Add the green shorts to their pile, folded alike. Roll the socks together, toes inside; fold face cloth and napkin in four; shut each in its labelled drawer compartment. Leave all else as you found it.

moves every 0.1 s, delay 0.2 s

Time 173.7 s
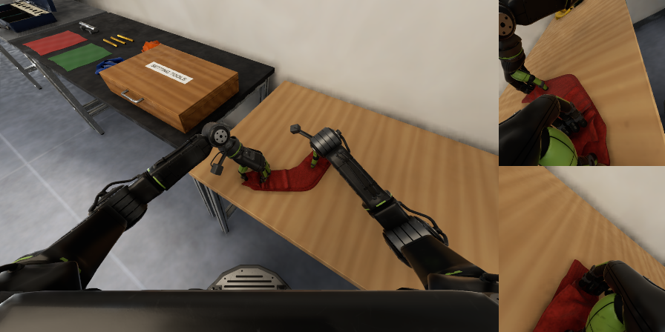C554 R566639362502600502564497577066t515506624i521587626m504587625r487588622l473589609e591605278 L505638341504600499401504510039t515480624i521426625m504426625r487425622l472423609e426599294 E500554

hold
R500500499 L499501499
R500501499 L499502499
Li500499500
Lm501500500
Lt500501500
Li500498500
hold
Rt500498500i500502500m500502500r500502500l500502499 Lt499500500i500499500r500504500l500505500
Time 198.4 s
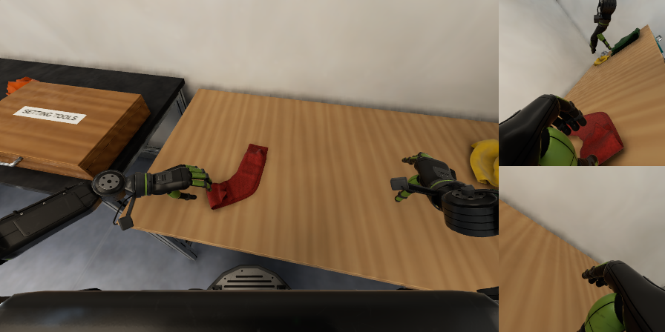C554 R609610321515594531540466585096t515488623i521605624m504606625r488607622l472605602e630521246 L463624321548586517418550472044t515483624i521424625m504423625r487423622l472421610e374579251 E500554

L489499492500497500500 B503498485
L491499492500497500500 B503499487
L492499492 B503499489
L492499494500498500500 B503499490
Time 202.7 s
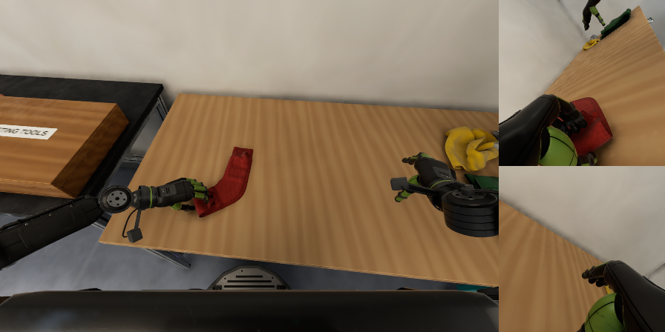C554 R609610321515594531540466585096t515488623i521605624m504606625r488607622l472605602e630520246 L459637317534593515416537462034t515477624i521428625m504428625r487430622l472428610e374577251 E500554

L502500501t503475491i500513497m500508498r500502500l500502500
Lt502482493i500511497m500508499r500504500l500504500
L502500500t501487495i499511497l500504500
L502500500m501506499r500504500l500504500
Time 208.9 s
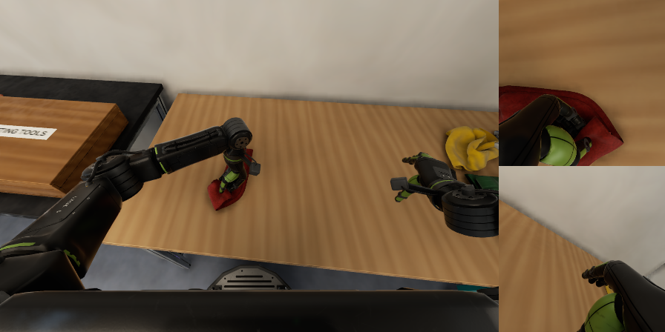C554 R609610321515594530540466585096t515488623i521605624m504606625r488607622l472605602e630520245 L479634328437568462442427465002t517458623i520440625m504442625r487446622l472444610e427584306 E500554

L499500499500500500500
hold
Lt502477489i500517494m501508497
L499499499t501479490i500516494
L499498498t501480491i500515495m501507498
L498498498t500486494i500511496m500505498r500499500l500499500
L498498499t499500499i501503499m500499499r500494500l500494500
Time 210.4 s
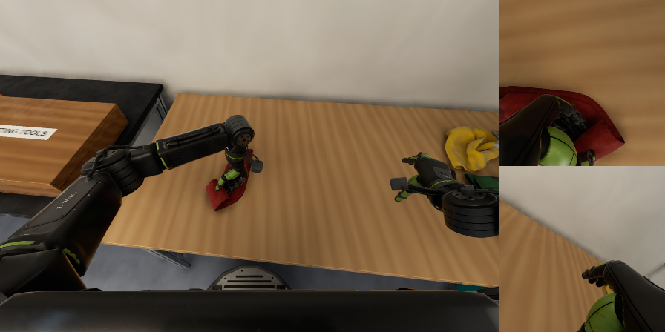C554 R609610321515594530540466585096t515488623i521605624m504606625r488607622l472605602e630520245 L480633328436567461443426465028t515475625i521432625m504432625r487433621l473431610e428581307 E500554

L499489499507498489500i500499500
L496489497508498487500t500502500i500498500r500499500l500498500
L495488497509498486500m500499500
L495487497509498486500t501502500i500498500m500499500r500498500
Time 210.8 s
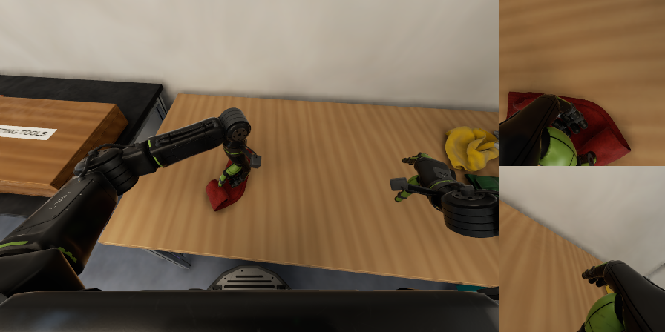C554 R609611321515594530540466585096t515488623i521605624m504606625r488607622l472605602e630521245 L483628330444575465436434460034t514478624i521429625m504428625r487428622l473426610e425580307 E500554

L495489496509498486500m500499500
L495490496508498487500t500502500i500498500m500498500r501498500l500498500
L494492496508498487500t500501500i500499500
L493495496509498486500r500499500
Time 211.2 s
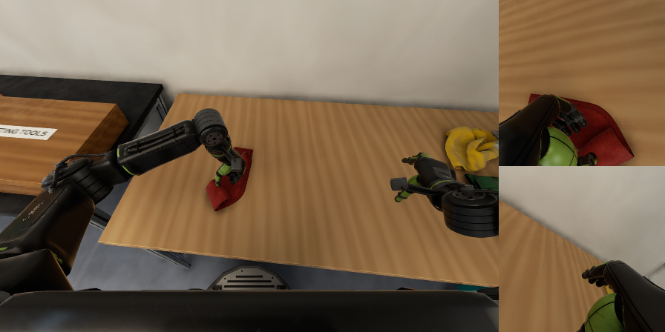C554 R609610321515594530540466585096t515488623i521605624m504606625r488607622l472605602e630520245 L482624329465591477425459449038t515480624i521427625m504427625r487426622l473425610e412582301 E500554

L492497494509498486500
L491498494509498487500
L489500493510498487500
L487501492510498487500
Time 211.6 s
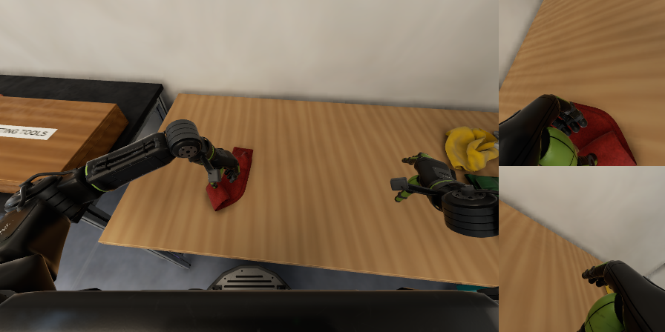C554 R609610321515594530540466585096t515488623i521605624m504606625r488607622l472605602e630521245 L481622329483598488420479443040t515481624i521426625m504425625r487425622l473423610e400584292 E500554

L485501491509498487500
L484502490509499487500t500501500i500499500r500499500
L482503490510499487500
L481503490510498487500
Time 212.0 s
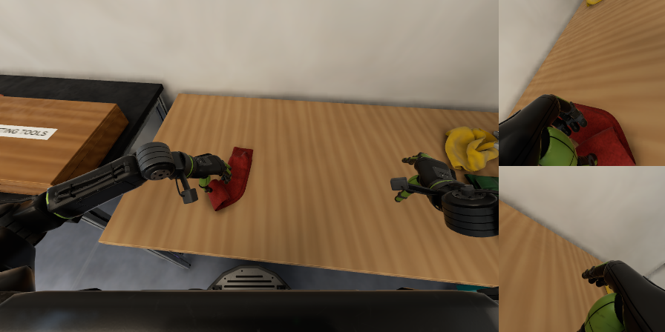C554 R609610321515594531540466585096t515488623i521605624m504606625r488607622l472605602e630521245 L475623326505600504421507439040t515481624i521426625m504425625r487425622l473423610e388585277 E500554

L483504490509498488500
L485504491507499490500
L488503493505499492500
L492502495504499494500
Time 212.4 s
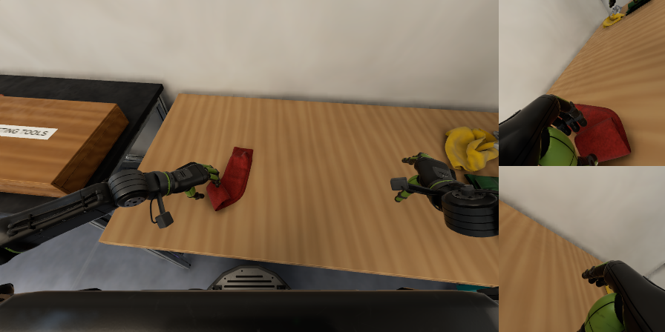C554 R609610321515594531540466585096t515488623i521605624m504606625r488607622l472605602e630521246 L469624323523596519426530440041t515481624i521425625m504425625r487424622l473423610e377579260 E500554

L496502497
hold
hold
hold
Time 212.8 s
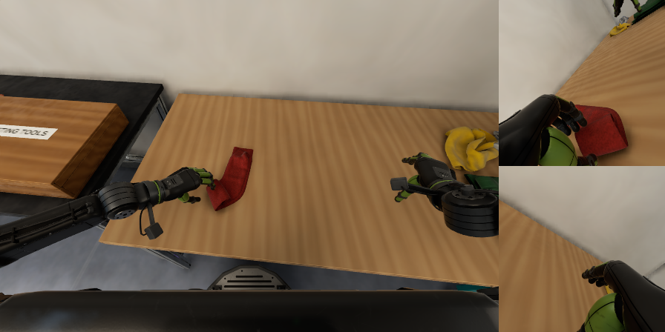C554 R609610321515594531540466585096t515488623i521605624m504606625r488607622l472605602e630521246 L466625321529593524428538441041t515481624i521425625m504425625r487424622l473423610e373575253 E500554

L502502501500503500500
L504505501501506499500i500501500r500501500
L505509502501508498500
L506512503501511498500t500498500
L506513503501511499500t500499500
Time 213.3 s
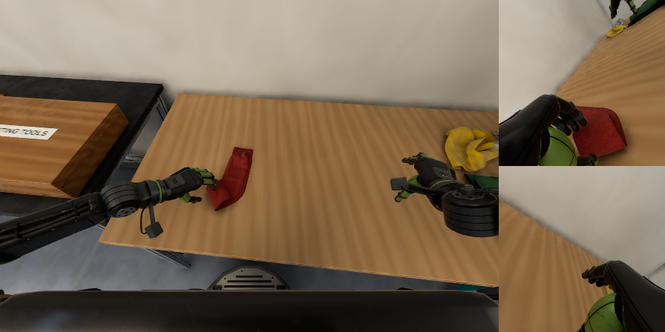C554 R609610321515594531540466585096t515488623i521605624m504606625r488607622l472605602e630521246 L467626321530592523426538445041t515481624i521425625m504425625r487424622l473423610e374575255 E500554

L504513503501509499500
L503513502
L503511501500502500500
L501509499500501500500
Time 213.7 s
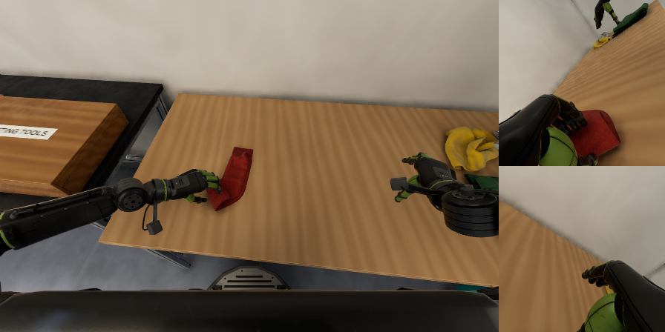C554 R609610321515594530540466585096t515488623i521605624m504606625r488607622l472605602e630521245 L469632322535592519420540456040t515480624i521426625m504425625r487425622l473423610e375573262 E500554

L500506500
hold
hold
Lt500501500
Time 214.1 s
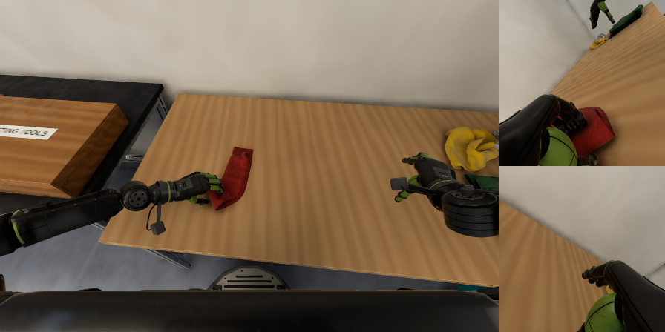C554 R609610321515594531540466585096t515488623i521605624m504606625r488607622l472605602e630521246 L471637323536591519419541459040t515480624i521426625m504425625r487425622l473423610e376575264 E500554

hold
Lt499500500r500504500l500504500
L500501499t500494500i500503500m500501500r500506500l500506500
L501501499t501487498i500507499m500503499
L502501500t502479495i499512498m500506499
Lt503472490i499517496m500510498r500503500l500503500
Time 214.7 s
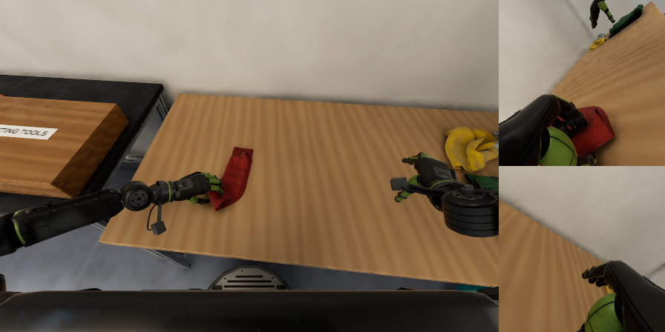C554 R609610321515594531540466585096t515488623i521605624m504606625r488607622l472605602e630521246 L471637323536591519419540458035t515477624i521427625m504426625r487429622l473427610e376575264 E500554

L501500500r500504500l500504500
L501501500t501488496i500510498m500507499r500505500l500505500
Lt500495499i500508498r500505500l500505500
L500501500m500505500r500505500l500504499
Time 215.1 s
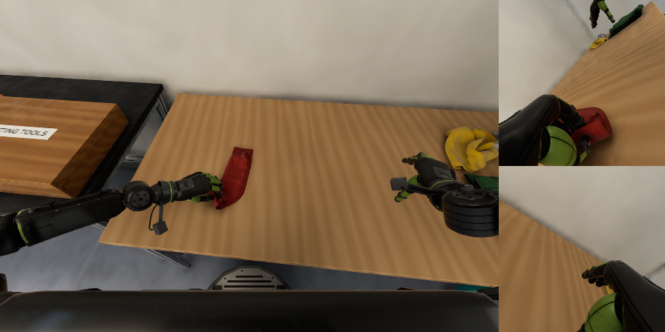C554 R609610321515594531540466585096t515488623i521605624m504606625r488607622l472605602e630521246 L471637324536591519419541459005t517455618i520437624m504434624r487433622l473432610e377576265 E500554

L501501500t500496499i500507498r500505500l500504499
L501502500t500494498i500508498m500504499l500503500
L501502500m500504499
L501502500t501490497i500509498m500505499r501503499l500502500
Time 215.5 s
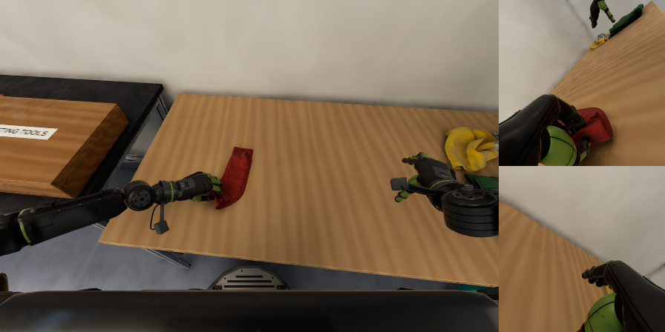C554 R609610321515594531540466585096t515488623i521605624m504606625r488607622l472605602e630521246 L472637324536591519419541459004t517457620i521439624m504437624r487438622l473437609e377576265 E500554

L501503500t501484493i500512496m501507498
L501503500t501483493i499513496r500503500
L501503500t501483492i499514495m500507498r500503500l500502500
L501504500t501483492i499515495r500503500
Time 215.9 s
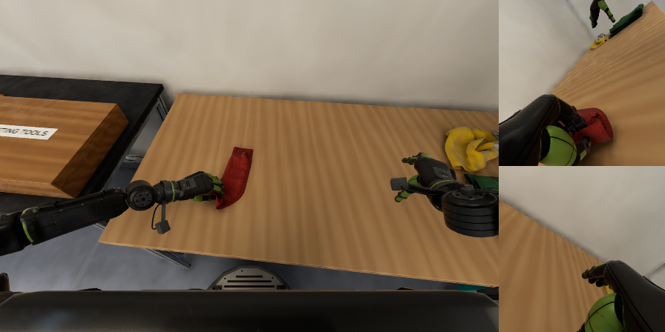C554 R609610321515594531540466585096t515488623i521605624m504606625r488607622l472605602e630521246 L473637324536591519419541459002t517456620i521439625m504438624r488440622l472439609e378577266 E500554

L501504500t502482492m500508498r500503500l500502500
L501504500t502482491i500516494
Lt502481491m501508497r500503500l500501500
Li499517494l500501500
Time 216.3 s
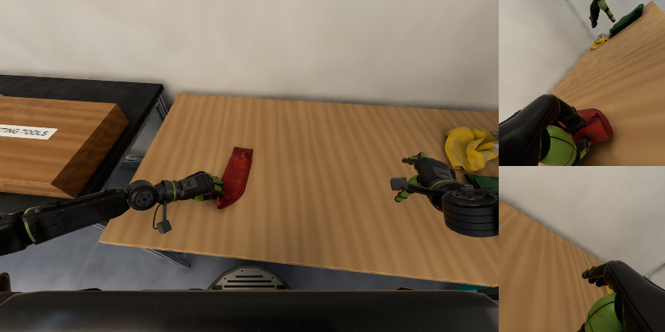C554 R609610321515594531540466585096t515488623i521605624m504606625r488607622l472605602e630521246 L473638325536591519419541459001t517456621i520439625m504439625r487442622l472441609e378577266 E500554

Ll500501500
Lm500508497r500502499l500501500
Lt502480490
Lm500508497r500502499l500501500
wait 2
L500501499497499503500t502480490m501508497
L500498500496498505500r501502500
L501494501495497508500
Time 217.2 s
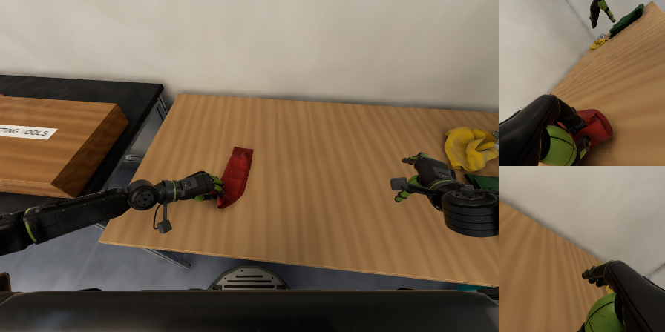C554 R609610321515594531540466585096t515488623i521605624m504606625r488607622l472605602e630521246 L473637325537591519419541459001t517456621i520440625m503440625r487443622l472444609e378578266 E500554

L502491502494496510500i500517494
L502489503493495511500
L501488504494495511500t502479490m500508497r500502500
L502488504494495511500i500517493l500501500
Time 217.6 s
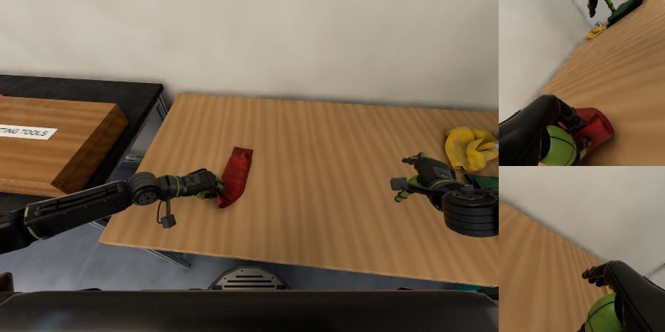C554 R609610321515594530540466585096t515488623i521605624m504606625r488607622l472605602e630521245 L474635325526596514417529453001t517456621i520440625m504441625r488444622l472444609e379579267 E500554

L502490503494495511500i500518493m501508497
L503491504493494510500t502478489m501509496r500501499
L504492504493493509500r500501499
L506493505493493509500l500501500
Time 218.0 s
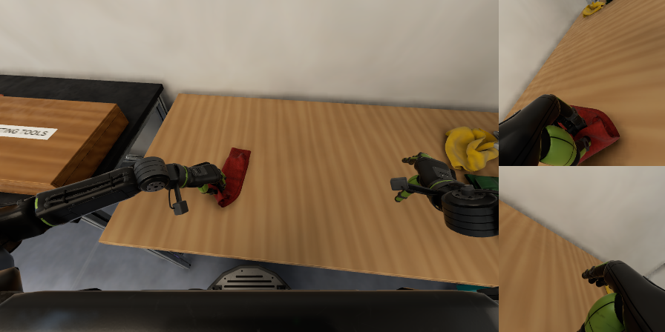C554 R609610321515594530540466585096t515488623i521605624m504606625r488607622l472605602e630521245 L474631326508600505418510444001t517456622i521440626m504441625r488446622l472444609e383580274 E500554

L507494506493493509500r500501500
L508494507493493509500
L508495508493493509500
L508496508493493508500e523496525
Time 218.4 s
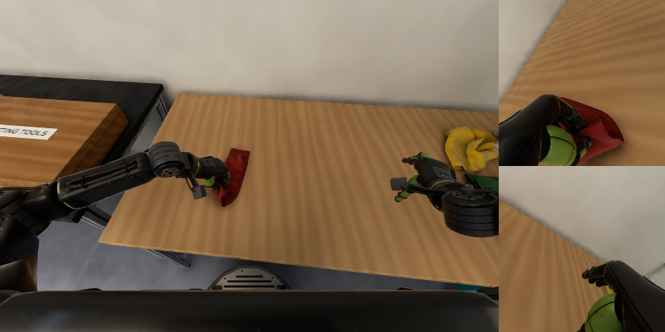C554 R609610321515594530540466585096t515488623i521605624m504606625r488607622l472605602e630521245 L476628328495600494424492435000t517457622i522441626m504442625r488447621l472445609e391582283 E500554

L508497508492493508500
L507497508492493508500
L506498507492492508500t502477489
L506500508492492507500
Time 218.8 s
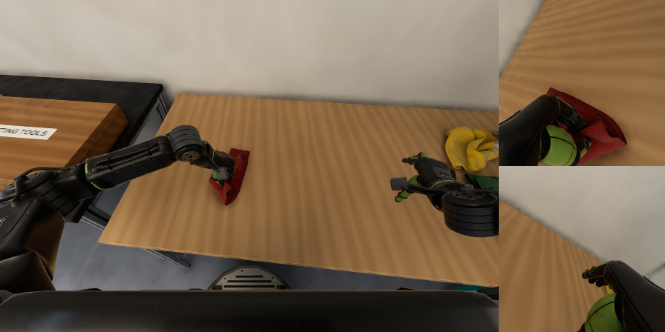C554 R609610321515594530540466585096t515488623i521605624m504606625r488607622l472605602e630521245 L479627331483597481434475430000t517457622i522441625m504442625r488447622l472445609e400581294 E500554

L506501509492493506500
L505502510492492506500i498518493
L504502510492492506500
L504503509491492506500
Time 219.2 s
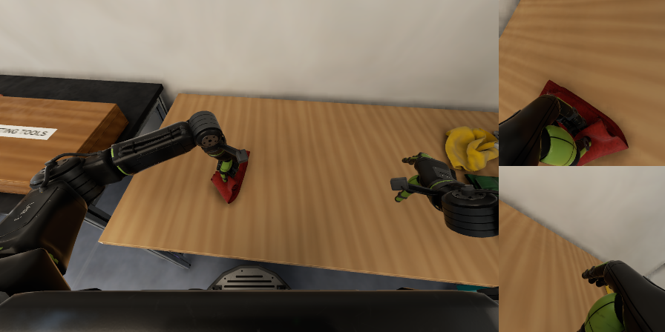C554 R609610321515594530540466585096t515488623i521605624m504606625r488607622l472605602e630520245 L482627335476591466446459427000t517457622i522441626m504442625r488447622l472445609e410580301 E500554

L504503509491492506500r500501500
L503503509492492506500
L502504508492492505500
L502506508492493504500
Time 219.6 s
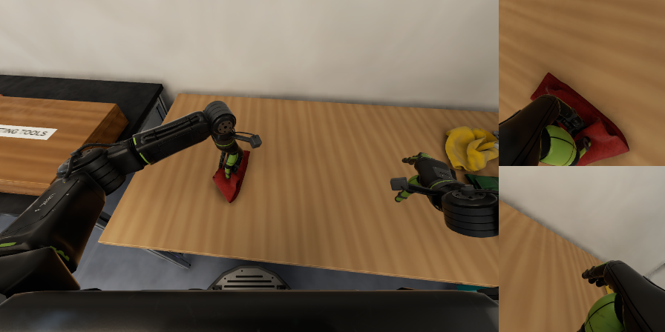C554 R609610321515594530540466585096t515488623i521605624m504606625r488607622l472605602e630520245 L484628338474583450459444428000t516457622i520441626m504442625r488447622l472445609e421579306 E500554

L502508509492493504500
L502508508493493504500
L501507506494494503500
L500506503495496502500
